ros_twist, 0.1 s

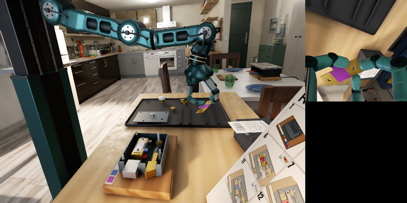R 692 -15 925, 38 -3 -92, 92 6 38, 27, tips 0 -24 136, 14 8 134, -23 13 136. Base. Camera 698 -647 1154, -32 89 -33, 95 32 -7

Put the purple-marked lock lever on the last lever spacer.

twist: {linear: {x: -0.027, y: -0.166, z: -0.012}, angular: {x: 0.28, y: -0.01, z: -1.33}}
gripper: {position: 0.024}
thumb: {thumb_x: 0.000, thumb_y: 0.000, thumb_z: 0.000}
index: {index_x: 0.000, index_y: 0.000, index_z: 0.000}
middle: {middle_x: 0.000, middle_y: 0.000, middle_z: 0.000}
cmd_vel: {linear: {x: 0.000, y: 0.000}, angular: {z: 0.00}}
